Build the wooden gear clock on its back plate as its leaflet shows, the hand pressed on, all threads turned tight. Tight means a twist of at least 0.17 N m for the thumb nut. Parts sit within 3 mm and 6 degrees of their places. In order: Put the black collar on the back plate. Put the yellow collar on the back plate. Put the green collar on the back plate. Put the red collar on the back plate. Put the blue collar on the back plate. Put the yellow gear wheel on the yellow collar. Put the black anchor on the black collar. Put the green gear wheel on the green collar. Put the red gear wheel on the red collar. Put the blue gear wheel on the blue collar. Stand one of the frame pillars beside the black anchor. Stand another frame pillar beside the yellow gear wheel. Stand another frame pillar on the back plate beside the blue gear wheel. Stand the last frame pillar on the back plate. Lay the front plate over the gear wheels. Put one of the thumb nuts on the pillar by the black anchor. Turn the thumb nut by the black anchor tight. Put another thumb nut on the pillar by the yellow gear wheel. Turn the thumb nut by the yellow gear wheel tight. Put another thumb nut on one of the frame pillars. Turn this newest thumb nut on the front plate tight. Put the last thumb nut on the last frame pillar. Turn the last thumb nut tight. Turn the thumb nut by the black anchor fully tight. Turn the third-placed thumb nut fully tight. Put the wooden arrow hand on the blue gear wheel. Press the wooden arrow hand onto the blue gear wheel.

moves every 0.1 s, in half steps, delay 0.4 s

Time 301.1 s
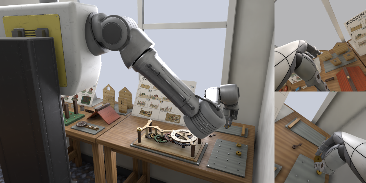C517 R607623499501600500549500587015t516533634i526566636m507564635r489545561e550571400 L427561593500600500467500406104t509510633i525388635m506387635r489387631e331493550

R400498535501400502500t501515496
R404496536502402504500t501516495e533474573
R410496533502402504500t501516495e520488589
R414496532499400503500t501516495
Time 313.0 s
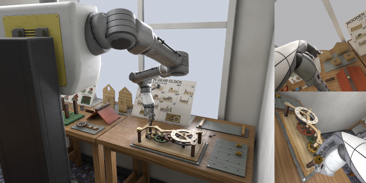C517 R514629533501600500509500400022t515531634i526569635m506569635r489544571e543542488 L426561593500600500467500406104t509510633i525388635m506387635r489387631e331493550

Rt500506498i499497499m500497498
Rt501514495i499494497m500493496r500500497
Rt502520494i498492497m499490496
R501498497500514500500t501513496i499494498m500493497r500500497
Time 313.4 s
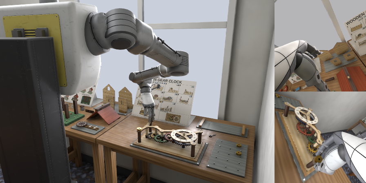C517 R514629533501600500509500400019t515531635i526566636m507567636r489544571e543542488 L426561593500600500467500406104t509510633i525388635m506387635r489387631e331493550

R501498497501558502500t501512496r500500497e509502490
R501498497501600502500t501512497r500500497
R501498497501620502500t501513496r500500497
R503498497501624502500t501515496i499493498m499491497r500501497e547512437
R503498497501624502500t501517495i499492497m499490496r500501497
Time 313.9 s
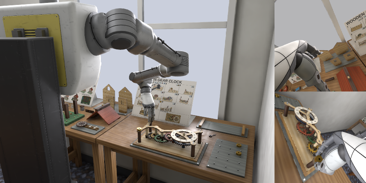C517 R514629533501600500502500400016t516533634i525565635m507567635r489544568e544542487 L426561593500600500467500406104t509510633i525388635m506387635r489387631e331493550

R501498497501624502500t501518494i498491497r500501497
R503498497503624501500t501517495
R502498495503624501500t501517494r500501498e553502398
R502498495503620501500t501517495
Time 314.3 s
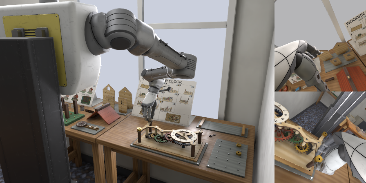C517 R515629533501600500427500431016t516534634i526565635m507567635r489544564e554544474 L427561593500600500467500406104t509510633i525388635m506387635r489387631e331493550

R502500495502614499500t501517495r499502499e529512403
R500498496503610501500t501517495e508542399
R498498496503608501500t501517495
R497498497503612501500t501517495e446616397
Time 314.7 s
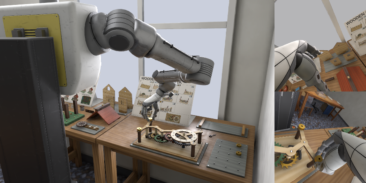C517 R515629533501600499401501511015t516534634i526565635m506567635r489545561e564545454 L426561593500600500467500406104t509510633i525388635m506387635r489387631e331493550

R497498497504618498500t501516495
R498498496504624498500t501517494
R498498496503626497500t501517494
R498498496503626497500t501517494
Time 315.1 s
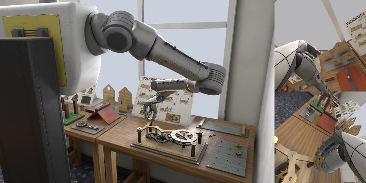C517 R515629532500600498437502577015t516534634i526566635m506567635r488547560e562558434 L427561593500600500467500406104t509510633i525388635m506387635r489387631e331493550

R497498499500626496500t500517495
R499498498500626496500t500517495e341574555
R499498498498626496500t500517494
R499498498498626496500t500517494e363528592
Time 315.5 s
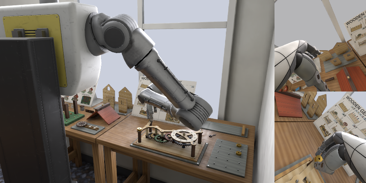C517 R515629532499600499517501599015t516534634i526566635m506566635r488547560e535586424 L427561593500600500467500406104t509510633i525388635m506387635r489387631e331493550

R497496499499626498500t500518494
R497496499499626498500t500518494m500492497e388490612
R499496498499622498500t500518494e387476619
R497496499497590497500t500518494e406474591
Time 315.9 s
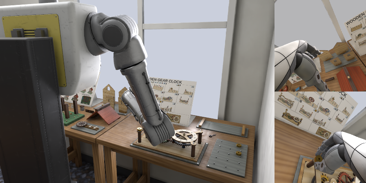C517 R515629532499600500586501550015t516534634i526565635m506566635r488547560e505598436 L426561593500600500467500406104t509510633i525388635m507387635r489387631e331493550

R495496498497542497500t500518494
Rt500518494
R500496496500502500500t500517494m500491496
Rt500517494
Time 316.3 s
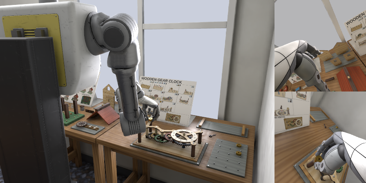C517 R515629533499600501593501463015t516534634i525565635m506566635r488547560e483595456 L426561593500600500467500406104t509510633i525388635m506387635r489387631e331493550

Rt500517494
Rt500516495i499492497m500492497
Rt500507498i499496499m500496499
Rt500499500i499500500m500499500
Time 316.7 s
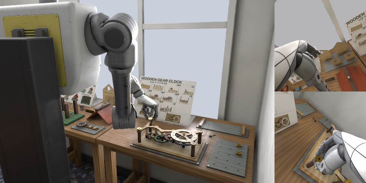C517 R514629532499600500591500458015t516534634i526565635m506566635r488547560e481594457 L427561593500600500467500406104t509510633i525388635m507387635r489387631e331493550

Ri499501500m500501500
Rt500499500i500501500
Rm500501499
Rt500498500i500501500m500502499
Rt499495500i500504500m500504500
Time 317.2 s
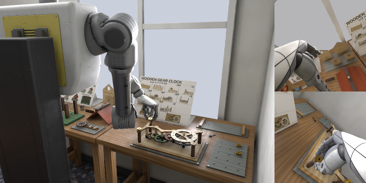C517 R514629532500600500591500458019t516532634i526568636m506568636r488547560e481594457 L426561593500600500467500406104t509510633i525388635m506387635r489387631e331493550

Rt499496500i500505500m500504500
Rt500499500i500503500m500502500
Ri500502500m500502500r500498505
R501500497500488500500t500501500r501497507
R501498497500472500500r501497507e536508478
R503498497500440500500r500499506
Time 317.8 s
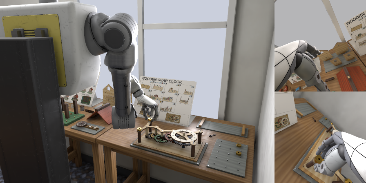C517 R514629532500600500591500458027t515528634i526572636m506572635r488547560e481594458 L426561593500600500467500406104t509510633i525388635m507387635r489387631e331493550

R504500494500408500500t500499501e584520420
R501500493500388500500r500500503
R501500493501380502500
R500498496501378502500m501500500
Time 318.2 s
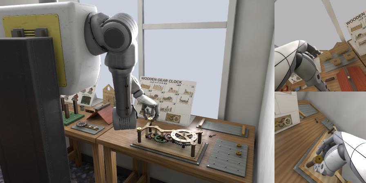C517 R514629533500600500596500471028t515529634i526573636m506573635r489544567e487596452 L426561593500600500467500406104t509510633i525388635m506387635r489387631e331493550

R501498497501378502500
R501498497501378502500
R503498497502378504500e653432451
R503498497502378504500
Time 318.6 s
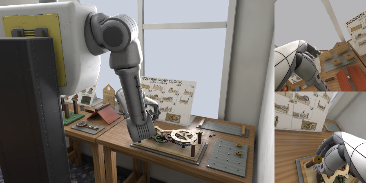C517 R514629532501600499583500556029t515528635i526573636m506573635r489544571e507597433 L426561593500600500467500406104t509510633i525388635m507387635r489387631e331493550

R503498497502380504500
R501496497502380504500
R502496499500378504500
R504494500500382504500
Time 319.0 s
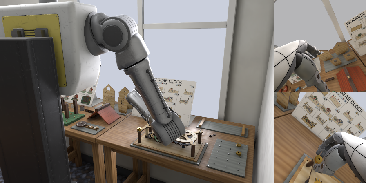C517 R514630532502600499512501599029t515528635i526573636m507573635r489544571e536585423 L427561593500600500467500406104t509510633i525388635m506387635r489387631e331493550

R507494501500388504500e562378608
R504494500499390503500
R500492500499384503500
R498492501499380503500
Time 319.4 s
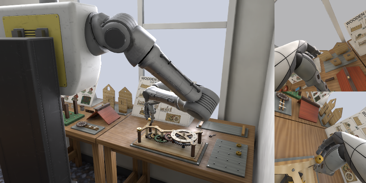C517 R514630532502600499442502581029t515528635i526573636m507573635r489544571e562558436 L427561593500600500467500406104t509510633i525388635m506387635r489387631e331493550

R496492502497378503500
R494494500496378502500
R494496500498378501500
R496496500497378499500e436484607
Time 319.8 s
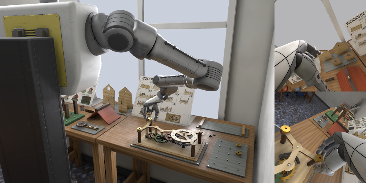C517 R516630532502600501401501515029t515528635i526573636m507573636r489544571e563547456 L427561593500600500467500406104t509510633i525388635m506387635r489387631e331493550

R497496499497378499500
R500496500498378496500e442480580
R499496498499378498500
R499496498499404498500
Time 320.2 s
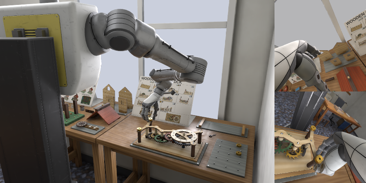C517 R515630532499600502423500436029t515528635i526573636m507573636r489544571e552545476 L427561593500600500467500406104t509510633i525388635m507387635r489387631e331493550

R499498498499450498500
hold
R502498499499498498500
hold
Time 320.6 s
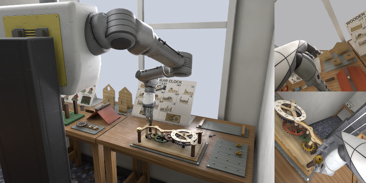C517 R515629532499600501497500400029t515528635i526573636m507573636r489544571e544542487 L426561593500600500467500406104t509510633i525388635m506387635r489387631e331493550

R499498498
Rt501505500i500496500m500496500
Rt501507500i500494500m500494500
Ri500494500
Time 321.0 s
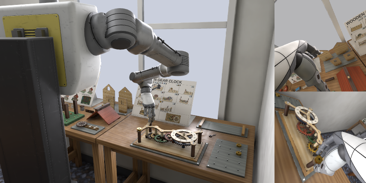C517 R515629533500600500509500400029t515528635i526573636m507573636r489544571e543542488 L427561593500600500467500406104t509510633i525388635m506387635r489387631e331493550

Rt501506500i500494500m500494500
Rt500503499i500498499m500499499
Rt501510497i499495498m499496498r500500499
Rt502517494i498492497m499493496r500500497
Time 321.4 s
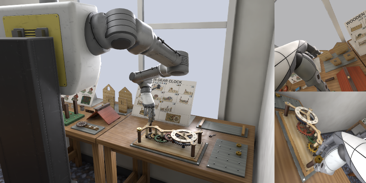C517 R514629533500600500509500400019t516533635i526568636m507569636r489544571e543542488 L426561593500600500467500406104t509510633i525388635m506387635r489387631e331493550

Rt502522493i498490497m499490496
R501498497500526500500t502520493r500500497
R500498496502572499500t502520494i498490497r500500497e513506484
R500498496502608499500t501519493r500500497
R500498496500622500500t501519493r500500497
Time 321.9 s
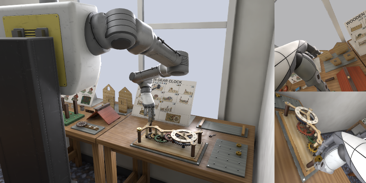C517 R514629533500600500509500400016t516535634i526567635m507567635r489544569e543542488 L426561593500600500467500406104t509510633i525388635m507387635r489387631e331493550

R501498497501624502500t501520493r500501497e548512434
R501498497501624502500t501519494r500501497
R501498497501624502500t501519494r500501497
R500498496501624502500t501519494e555506399
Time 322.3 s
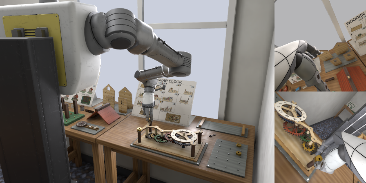C517 R515629533501600500458501409015t516535634i526567635m506567635r489544566e549544481 L426561593500600500467500406104t509510633i525388635m506387635r489387631e331493550

R500498496503624501500t501519494r500501498
R500498496502618499500t501519494
R498500496503614501500t501519493r500502499e520528396
R497500497503614501500t500519493i498489496e484586379
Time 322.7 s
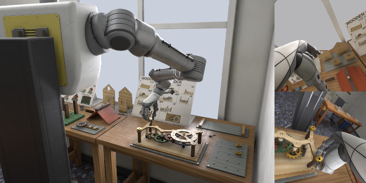C517 R515629533501600499403501474015t516535634i526567635m506567635r489545562e560545463 L427561593500600500467500406104t509510633i525388635m506387635r489387631e331493550

R497498497504618500500t500519493e448626374
R498498496504622500500t500519494
R497498497504624498500t500519494
R497498499503626497500t500519494
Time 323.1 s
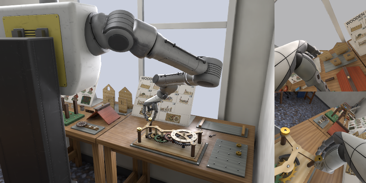C517 R515629532501600498415502553015t516536634i526567636m506567635r489546560e565552442 L426561593500600500467500406104t509510633i525388635m506387635r489387631e331493550

R497498499503626497500t500519493i498490497
R497498499501626497500t500520493
R497498499501626497500t500520493
R499496498498626496500t500519493e342556568
